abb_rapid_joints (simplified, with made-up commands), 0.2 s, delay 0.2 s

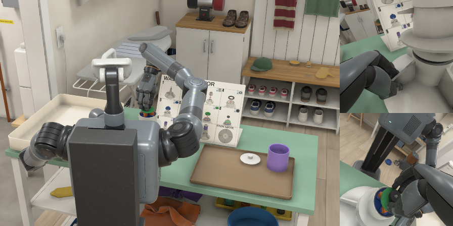R joints 94 31 -67 55 130 -113 -104, 571 -42 255, -1 1 -100, -93 36 1, 32, tips 17 22 123, 26 72 124, 6 71 124, -13 40 66. L joints 31 38 -39 102 53 -54 37, 598 39 39, -16 -44 -88, -94 34 0, 0, tips 17 -38 123, 24 -54 124, 6 -54 124, -13 -54 120. Torso joints 611. Base. Camera -1220 -272 1161, 88 7 -46, 8 -100 1
T_ROB_R: MoveAbsJ [94.4,31.0,-66.8,55.3,130.0,-113.2,-103.6], v10, fine, tool0;
T_ROB_R: g_MoveTo 32.4;
T_ROB_R: Set_thumb [17.1,22.5,123.2];
T_ROB_R: Set_index [25.8,71.5,124.4];
T_ROB_R: Set_middle [5.6,71.2,124.3];
T_ROB_R: Set_ring [-13.1,40.1,66.4];
T_ROB_L: MoveAbsJ [31.5,38.0,-39.3,102.1,52.8,-54.3,37.0], v10, fine, tool0;
T_ROB_L: g_MoveTo 0.0;
T_ROB_L: Set_thumb [17.2,-38.4,122.6];
T_ROB_L: Set_index [24.1,-54.1,124.3];
T_ROB_L: Set_middle [5.6,-54.3,123.9];
T_ROB_L: Set_ring [-13.3,-54.5,120.0];
Set_torso [611.1];
Set_base [0.0,0.0,0.0];

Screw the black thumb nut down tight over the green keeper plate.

T_ROB_R: MoveAbsJ [94.8,30.7,-67.2,55.3,129.2,-112.9,-103.4], v20, fine, tool0;
T_ROB_R: g_MoveTo 24.6;
T_ROB_R: Set_thumb [17.0,26.5,123.2];
T_ROB_R: Set_index [25.8,67.6,124.4];
T_ROB_R: Set_middle [5.6,67.2,124.3];
T_ROB_R: Set_ring [-13.3,39.9,66.4];
T_ROB_L: MoveAbsJ [31.5,37.9,-39.4,101.8,52.8,-54.3,36.9], v10, fine, tool0;
T_ROB_L: Set_thumb [23.5,-76.4,100.6];
T_ROB_L: Set_index [22.2,-27.8,109.8];
T_ROB_L: Set_middle [5.6,-41.6,117.2];
T_ROB_L: Set_ring [-13.2,-51.2,118.6];
